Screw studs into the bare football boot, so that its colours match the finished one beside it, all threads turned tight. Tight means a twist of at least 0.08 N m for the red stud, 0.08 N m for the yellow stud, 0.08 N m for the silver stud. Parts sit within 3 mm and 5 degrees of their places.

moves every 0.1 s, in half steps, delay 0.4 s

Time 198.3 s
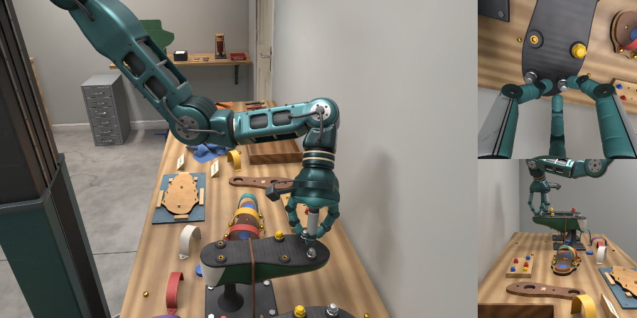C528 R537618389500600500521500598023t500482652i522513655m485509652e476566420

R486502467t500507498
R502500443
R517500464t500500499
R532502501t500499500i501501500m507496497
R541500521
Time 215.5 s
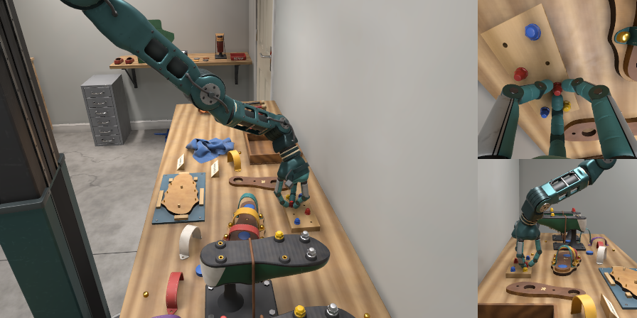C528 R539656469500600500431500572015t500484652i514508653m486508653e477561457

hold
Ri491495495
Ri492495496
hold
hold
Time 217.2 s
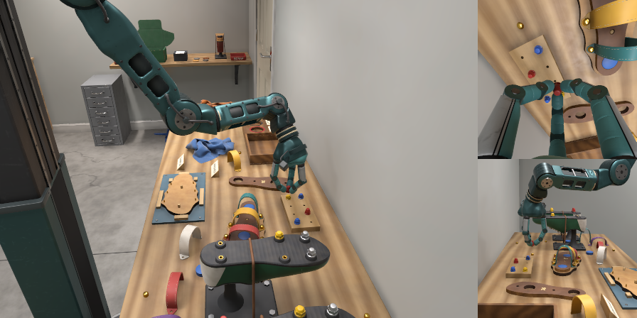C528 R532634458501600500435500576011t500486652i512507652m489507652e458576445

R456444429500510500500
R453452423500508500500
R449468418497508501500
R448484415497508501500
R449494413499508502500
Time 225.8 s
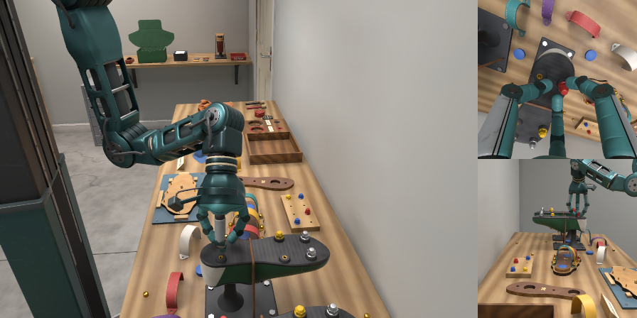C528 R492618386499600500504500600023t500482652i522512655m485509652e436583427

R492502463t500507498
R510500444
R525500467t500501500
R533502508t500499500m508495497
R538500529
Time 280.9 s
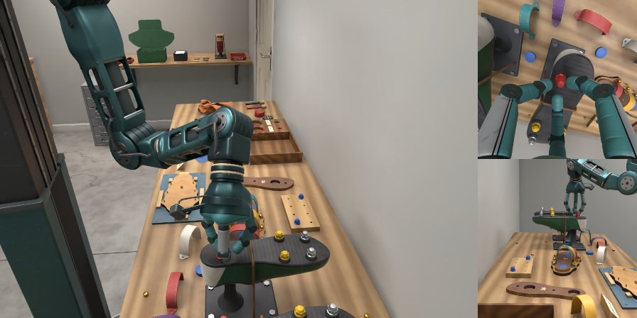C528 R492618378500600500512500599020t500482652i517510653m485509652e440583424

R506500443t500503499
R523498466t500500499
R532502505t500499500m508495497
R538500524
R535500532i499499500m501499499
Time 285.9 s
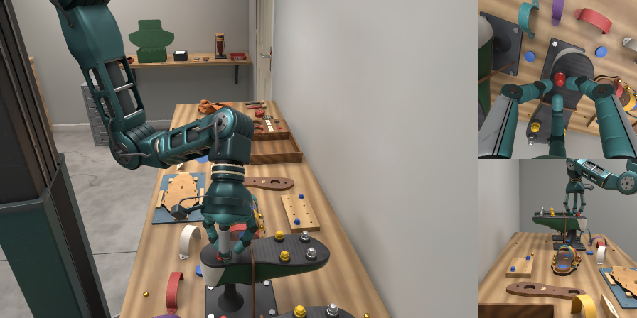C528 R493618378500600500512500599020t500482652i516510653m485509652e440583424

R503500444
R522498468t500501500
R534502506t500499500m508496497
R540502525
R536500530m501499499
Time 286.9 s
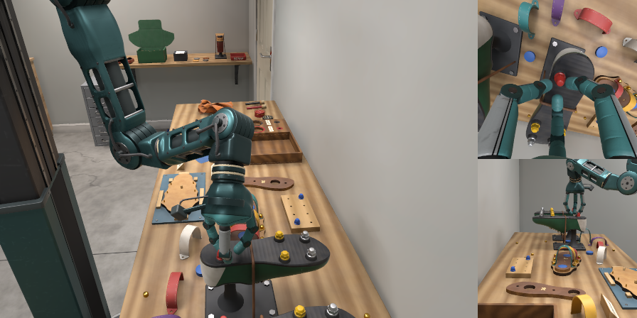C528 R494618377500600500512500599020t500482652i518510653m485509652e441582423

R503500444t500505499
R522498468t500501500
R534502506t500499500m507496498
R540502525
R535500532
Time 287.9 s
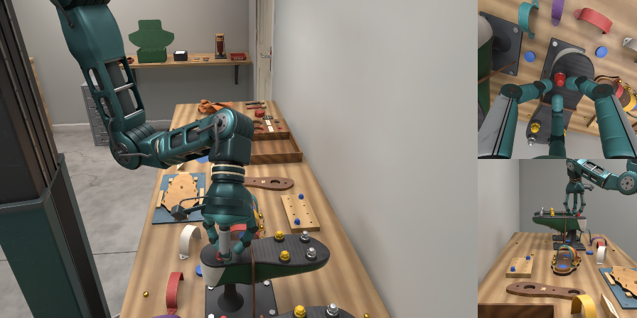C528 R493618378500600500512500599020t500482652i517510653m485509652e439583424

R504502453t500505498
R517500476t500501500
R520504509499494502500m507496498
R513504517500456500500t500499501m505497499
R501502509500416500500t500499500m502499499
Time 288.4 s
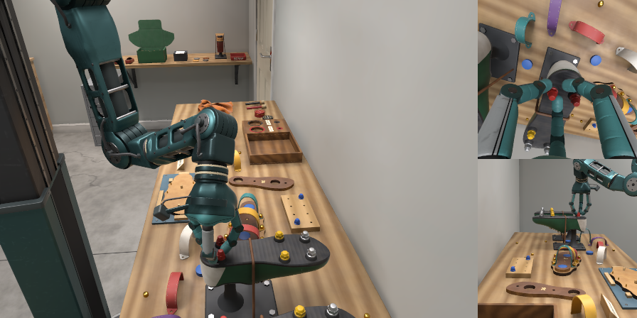C528 R487618375500600500512500599023t500483652i515509652m478513654e437583424

R494498504501396498500m499500500
R497498503501400498500m499500500
R503500499498438499500
R503500497498478499500
hold
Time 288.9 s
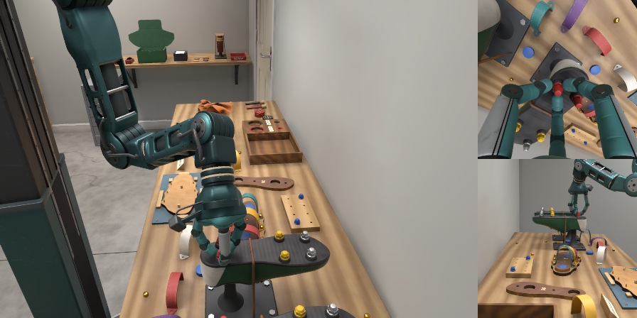C528 R489619377499600501461499592019t500482652i516509652m485509652e432584427

R500500500
Rt500503500i498499500m502499500
Rt500505500i496498500m504498500
Rt500505500
Rt500500499i496498500m504498500
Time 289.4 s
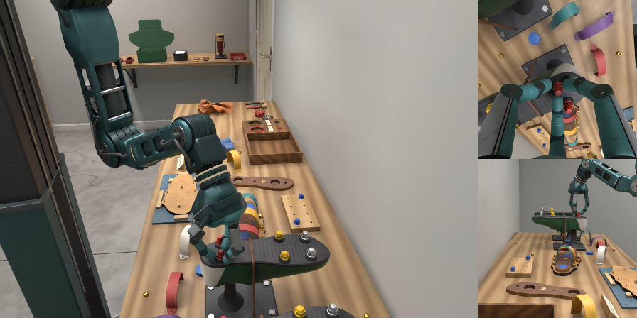C528 R490619376499600500437500578020t500482652i516509652m485509652e429584428

Rt500499499i501500500m504498500
Rt500499500m504498500
Rt500504499i495497498m504498498
Rt500509497i488493494m509495494
Rt500510496i487492494m510494493
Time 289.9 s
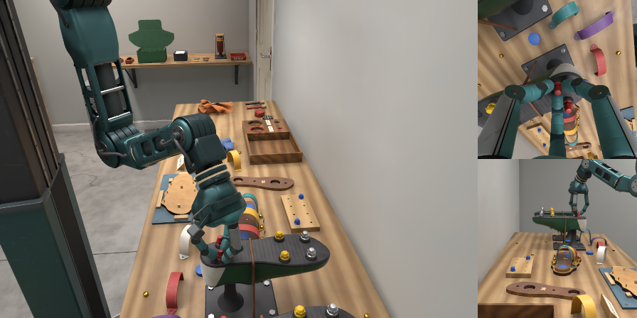C528 R490619376500600500437500578013t500485652i514508653m488507652e430584428

Rt500511495i486492492m512493492
R500500500500504500500t500510495
R500500500500524500500
R500500500500546500500
R500500500500556500500
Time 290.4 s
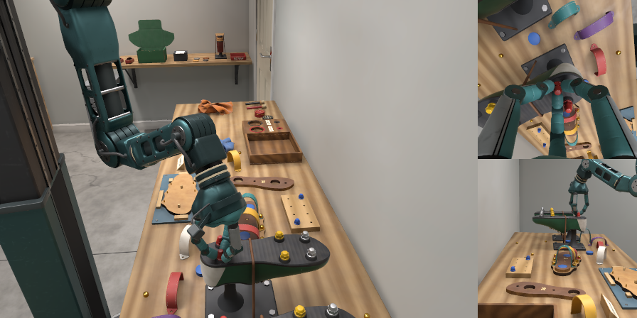C528 R490619376500600500437500578010t500486652i513507652m490506652e430584428

R500500500500558500500t500510495i486492492
R500500500500560500500t500512494i484491490m514492491
R499500502500556500500t500513493i482490489m516491490
R499500502500534500500t500514493i481490489m517490489
Ri481490489
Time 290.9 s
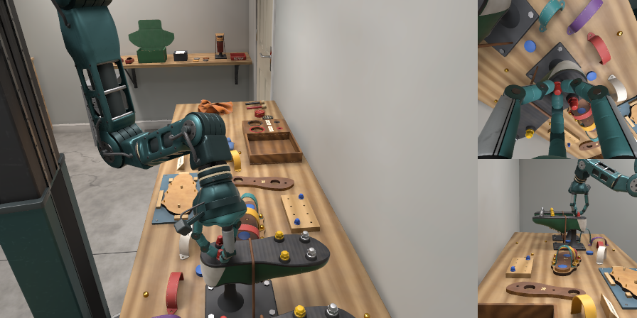C528 R490619376500600500467500594010t500486652i513507652m490506652e431584427

Rt500515492i481490488
R498500499500502500500
hold
R498500499502506501500
R498500499502530501500
R498500499500558500500i481490489m515491490
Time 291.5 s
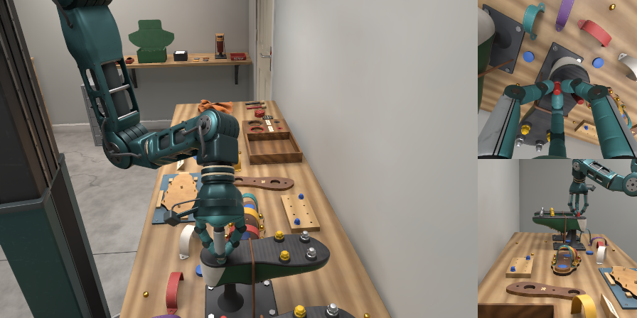C528 R490619376500600500497500600010t500486652i512507652m491505651e435583425

R498500499499570502500
R496502501499566502500
R493502502501542503500i481490488m511493493
Rt500514493i482490489m505496498
R492506504502504501500t500510495i484491491m503498499
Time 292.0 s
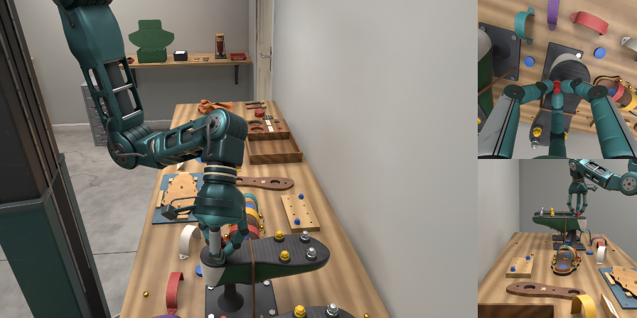C528 R490619376500600500531500595008t500485652i512507652m493504650e441582423

hold
Rt500508496i488493493
R494506504t500503499i496498498m501499499
R494502504t500499500i501500500m499500500
R494490504501498503500t500499500i501501500m499501500
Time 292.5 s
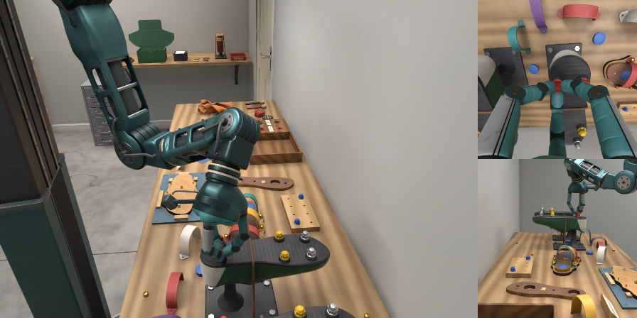C528 R490618376501600500548500588005t500487651i512507652m494503649e444581421

R494474504501492503500t500498500i502501500m499501500
R497458503500482500500t500498500m499500499
R497450501500472500500t500494500i505503500m494504500
R494448504500466500500t500488501i509505500m486508502
R490450509500464500500t500485501i512507500m483510503
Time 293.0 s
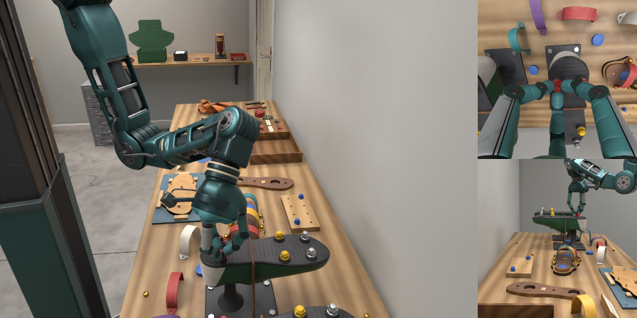C528 R490615376499600500546500589009t500486651i514508652m492505650e444581421

R481458517500464500500i510506500m486508502
R472466524500466500500
R466472530500466500500t500498500
R465478532500466500500m498501500
R469482527500472500500
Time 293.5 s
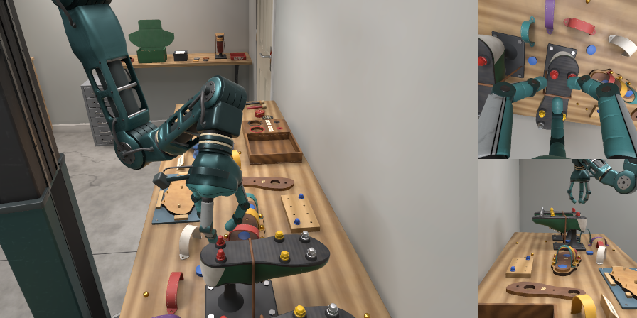C528 R488603378500600500521500598038t500471652i524514652m478513652e443582421

R477488522502478501500
R487494512502488501500
hold
hold
hold
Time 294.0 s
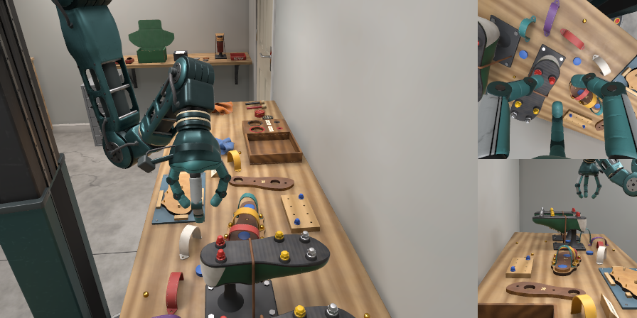C528 R479596386500600500490500599048t500468652i528516652m472516652e434584426

R500500500500500500500
hold
R499500497
hold
hold
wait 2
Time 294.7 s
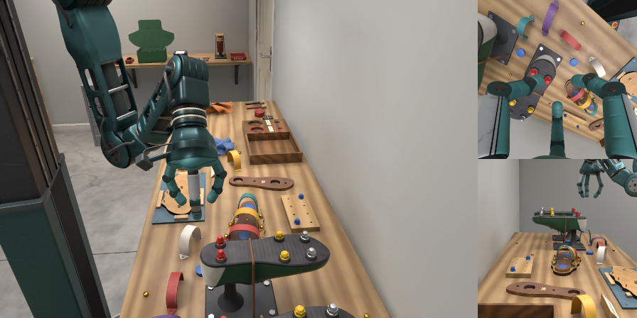C528 R478596386500600500488500599048t500468652i528516652m472516652e434584427

R500500500
hold
hold
hold
hold
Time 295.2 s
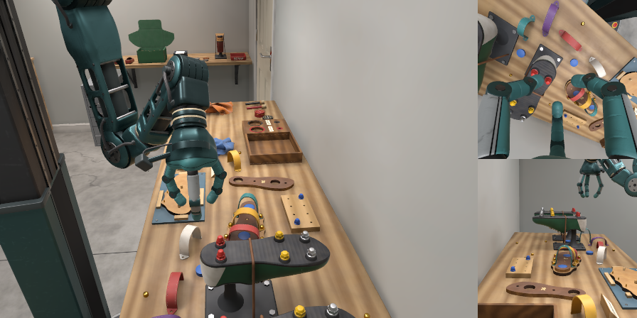C528 R478596386500600500488500599048t500468652i528516652m472516652e434584426

hold
hold
hold
hold
hold
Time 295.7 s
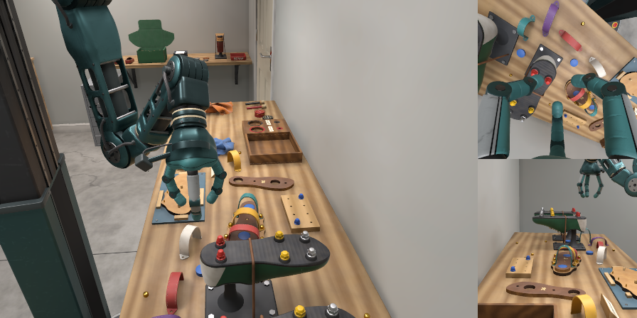C528 R478596386500600500488500599048t500468652i528516652m472516652e434584426

done
